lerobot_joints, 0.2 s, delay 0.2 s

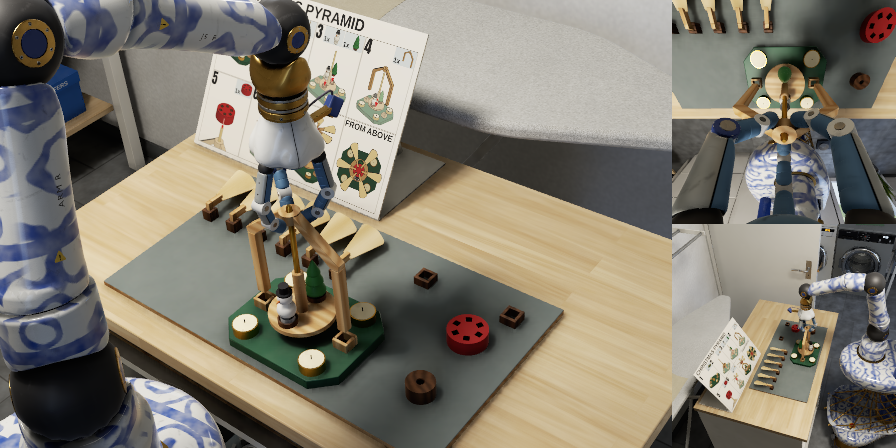R joints -43 14 -57 110 14 66 113, 436 -34 216, -4 2 -100, -66 -75 1, 22, tips 0 -16 146, 15 9 145, -20 12 146. Torso joints 502. Base. Camera -375 -594 959, 67 41 -61, 47 -88 -8
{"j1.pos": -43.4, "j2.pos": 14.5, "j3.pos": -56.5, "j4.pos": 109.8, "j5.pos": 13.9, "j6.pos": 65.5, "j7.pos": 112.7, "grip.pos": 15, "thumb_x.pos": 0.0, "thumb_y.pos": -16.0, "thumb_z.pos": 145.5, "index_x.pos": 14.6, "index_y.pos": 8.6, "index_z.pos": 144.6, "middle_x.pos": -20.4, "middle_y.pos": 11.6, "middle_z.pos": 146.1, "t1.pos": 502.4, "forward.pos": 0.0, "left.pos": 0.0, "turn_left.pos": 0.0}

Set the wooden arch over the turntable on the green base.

{"j1.pos": -42.8, "j2.pos": 15.2, "j3.pos": -56.1, "j4.pos": 111.0, "j5.pos": 14.7, "j6.pos": 63.8, "j7.pos": 111.8, "grip.pos": 5, "thumb_x.pos": -0.5, "thumb_y.pos": -4.0, "thumb_z.pos": 139.5, "index_x.pos": -1.0, "index_y.pos": 3.5, "index_z.pos": 137.0, "middle_x.pos": 1.9, "middle_y.pos": -0.9, "middle_z.pos": 133.1, "t1.pos": 502.4, "forward.pos": -0.1, "left.pos": -0.1, "turn_left.pos": 0.0}
